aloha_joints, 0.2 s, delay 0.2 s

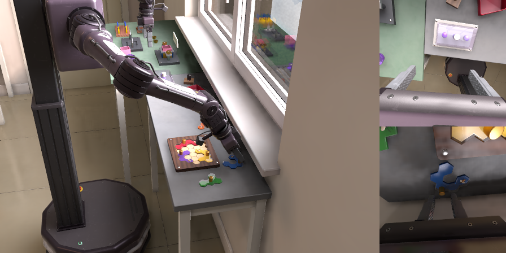R joints 72 71 -104 91 -27 -17 105, 555 -411 45, 52 -2 -85, 4 100 0, 32. L joints -18 115 16 132 -71 15 142, 349 322 234, 0 0 -100, 0 -100 0, 110. Torso joints 740. Base. Camera 76 -1529 936, 21 82 -54, 97 -25 1
[-0.316, 2.001, 0.282, 2.299, -1.245, 0.259, 2.471, 1.00, 1.251, 1.237, -1.822, 1.588, -0.479, -0.289, 1.835, 0.29, 0.740, 0.000, 0.000, 0.000]

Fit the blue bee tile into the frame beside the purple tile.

[-0.315, 2.001, 0.282, 2.300, -1.246, 0.259, 2.471, 1.00, 1.217, 1.212, -1.829, 1.553, -0.439, -0.284, 1.827, 0.00, 0.740, 0.000, 0.000, 0.000]
